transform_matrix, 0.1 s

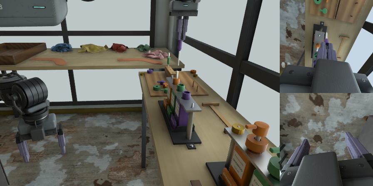R 391 24 751, 0 0 -100, 0 -100 0, 94. L 294 552 1075, 0 0 -100, 29 96 0, 7. Base. Camera 938 128 1163, -85 34 -40, 37 93 1
right matrix: 1.000 0.000 0.000 0.391 0.000 -1.000 -0.001 0.024 0.000 0.001 -1.000 0.751; gripper: 0.094
left matrix: -0.956 0.292 -0.003 0.294 0.292 0.956 -0.001 0.552 0.002 -0.002 -1.000 1.075; gripper: 0.007
base: 0.000 0.000 0.000

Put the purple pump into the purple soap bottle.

right matrix: 1.000 0.001 0.000 0.391 0.001 -1.000 0.000 0.024 0.000 0.000 -1.000 0.751
left matrix: -0.956 0.293 0.000 0.350 0.293 0.956 -0.001 0.528 0.000 -0.001 -1.000 1.089; gripper: 0.000
